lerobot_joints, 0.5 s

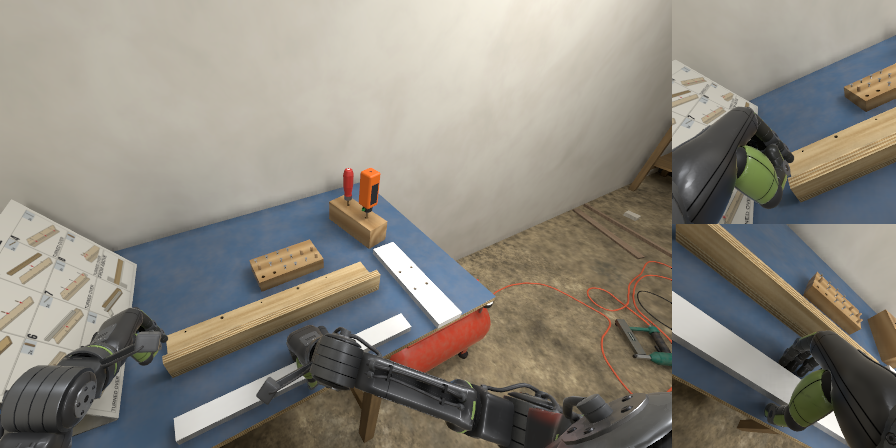R joints 11 29 -42 118 2 -79 48, 409 -125 815, 1 2 -100, 100 2 1, 52, tips 15 13 124, 21 80 125, 4 80 125, -13 79 122, -29 77 110. L joints 18 17 -22 111 14 -67 35, 528 103 919, 23 -32 -92, -97 -1 -24, 0, tips 21 -44 80, 17 -48 125, 6 -44 75, -10 -40 66, -22 -38 59. Torso joints 467. Base. Camera 99 -39 1448, 69 -35 -63, -45 -89 0
{"right_j1.pos": 11.2, "right_j2.pos": 28.7, "right_j3.pos": -41.7, "right_j4.pos": 118.4, "right_j5.pos": 2.3, "right_j6.pos": -79.0, "right_j7.pos": 48.4, "right_grip.pos": 54, "right_thumb_x.pos": 14.8, "right_thumb_y.pos": 12.5, "right_thumb_z.pos": 124.0, "right_index_x.pos": 20.9, "right_index_y.pos": 79.7, "right_index_z.pos": 125.2, "right_middle_x.pos": 4.3, "right_middle_y.pos": 80.0, "right_middle_z.pos": 125.1, "right_ring_x.pos": -12.6, "right_ring_y.pos": 79.4, "right_ring_z.pos": 121.7, "right_little_x.pos": -28.7, "right_little_y.pos": 76.8, "right_little_z.pos": 109.6, "left_j1.pos": 17.8, "left_j2.pos": 16.8, "left_j3.pos": -22.1, "left_j4.pos": 111.4, "left_j5.pos": 14.1, "left_j6.pos": -67.4, "left_j7.pos": 34.6, "left_grip.pos": 0, "left_thumb_x.pos": 20.6, "left_thumb_y.pos": -44.1, "left_thumb_z.pos": 80.5, "left_index_x.pos": 17.1, "left_index_y.pos": -48.4, "left_index_z.pos": 124.6, "left_middle_x.pos": 6.1, "left_middle_y.pos": -43.6, "left_middle_z.pos": 74.7, "left_ring_x.pos": -9.8, "left_ring_y.pos": -40.2, "left_ring_z.pos": 66.4, "left_little_x.pos": -22.3, "left_little_y.pos": -38.5, "left_little_z.pos": 59.4, "t1.pos": 467.2, "forward.pos": 0.0, "left.pos": 0.0, "turn_left.pos": 0.0}

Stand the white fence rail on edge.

{"right_j1.pos": 13.2, "right_j2.pos": 28.5, "right_j3.pos": -40.6, "right_j4.pos": 122.3, "right_j5.pos": 4.4, "right_j6.pos": -84.4, "right_j7.pos": 47.4, "right_grip.pos": 57, "right_thumb_x.pos": 14.8, "right_thumb_y.pos": 11.9, "right_thumb_z.pos": 124.1, "right_index_x.pos": 20.8, "right_index_y.pos": 81.2, "right_index_z.pos": 125.4, "right_middle_x.pos": 4.3, "right_middle_y.pos": 81.4, "right_middle_z.pos": 125.3, "right_ring_x.pos": -12.6, "right_ring_y.pos": 82.3, "right_ring_z.pos": 121.5, "right_little_x.pos": -27.3, "right_little_y.pos": 83.6, "right_little_z.pos": 109.4, "left_j1.pos": 17.8, "left_j2.pos": 16.8, "left_j3.pos": -22.1, "left_j4.pos": 111.4, "left_j5.pos": 14.1, "left_j6.pos": -67.4, "left_j7.pos": 34.6, "left_grip.pos": 0, "left_thumb_x.pos": 20.5, "left_thumb_y.pos": -44.2, "left_thumb_z.pos": 80.5, "left_index_x.pos": 17.0, "left_index_y.pos": -48.3, "left_index_z.pos": 124.6, "left_middle_x.pos": 6.1, "left_middle_y.pos": -43.0, "left_middle_z.pos": 74.9, "left_ring_x.pos": -9.9, "left_ring_y.pos": -40.3, "left_ring_z.pos": 66.7, "left_little_x.pos": -21.8, "left_little_y.pos": -38.4, "left_little_z.pos": 60.1, "t1.pos": 467.2, "forward.pos": 0.1, "left.pos": 0.0, "turn_left.pos": 0.0}
